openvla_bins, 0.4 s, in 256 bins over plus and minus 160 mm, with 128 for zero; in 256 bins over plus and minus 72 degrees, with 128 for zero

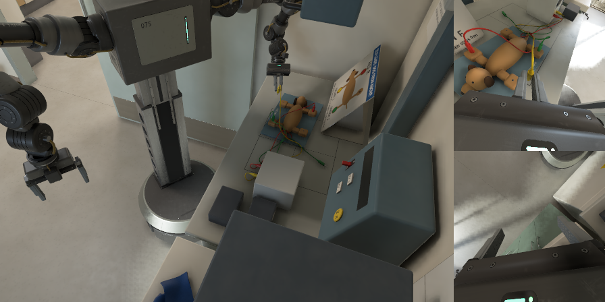R -466 102 898, -1 66 75, 86 -38 35, 110. L 249 -303 1515, -2 99 -14, -100 -2 0, 12. Base. Camera 1873, 1 -66 -75

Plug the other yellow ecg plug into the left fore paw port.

128 128 128 128 128 128 255 150 145 137 129 129 127 0 128 128 128
